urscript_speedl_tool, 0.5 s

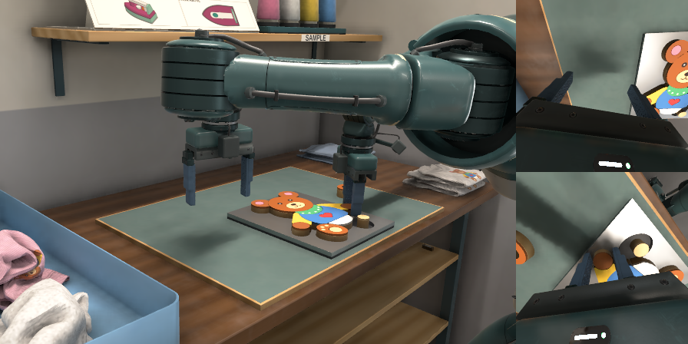R 210 363 1023, 0 100 0, 18 0 -98, 38. L -61 297 885, 0 100 1, 85 0 52, 100. Base. Camera 401, 1 28 96, 100 -3 0

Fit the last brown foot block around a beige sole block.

speedl(in_tool([0.000, 0.000, -0.014, 0.00, 0.00, 0.00]), a=5) # right
rq_move(167) # right
speedl(in_tool([0.000, 0.000, 0.000, 0.00, 0.00, 0.00]), a=5) # left
rq_move(23) # left
set_base([0.000, 0.000, 0.000])
